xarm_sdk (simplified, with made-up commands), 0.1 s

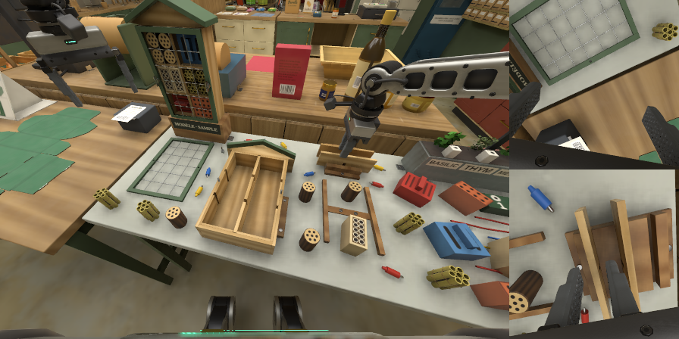R 510 -277 87, 1 0 -100, 97 -24 1, 26. L 532 361 254, 0 -1 -100, -60 80 0, 110. Base. Head 0 49. Camera 118 0 442, 66 0 -75, 0 -100 0
right.set_servo_cartesian([509.9, -276.7, 87.3, 179.6, 0.2, 76.4])
right.set_gripper_position(200)
left.set_servo_cartesian([532.1, 361.1, 254.1, -179.8, -0.2, -143.1])
left.set_gripper_position(850)
base.move(0.0, 0.0, 0.0)
head.move(-0.1, 48.7)

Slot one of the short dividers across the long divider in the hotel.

right.set_servo_cartesian([508.9, -276.7, 64.3, 179.6, 0.1, 76.4])
left.set_servo_cartesian([532.2, 360.9, 254.0, -179.8, -0.2, -143.1])
base.move(-0.2, 0.0, 0.0)
head.move(-0.1, 48.6)
